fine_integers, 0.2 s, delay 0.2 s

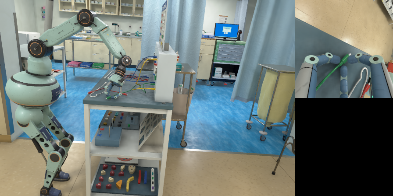R 450 -169 869, -31 -48 -82, -95 14 28, 21, tips 0 -18 133, 16 9 133, -16 9 132. Base. Camera 667 -1475 1336, 2 94 -33, 100 1 7
45036,-16945,86941,17391,-18582,1862,2061,0,-1811,13284,1601,907,13272,-1590,927,13244,0,0,0

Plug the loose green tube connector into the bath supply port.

45061,-16936,86551,17376,-18612,1871,1527,0,-1285,13264,1101,707,13272,-1245,658,13320,-1,0,0
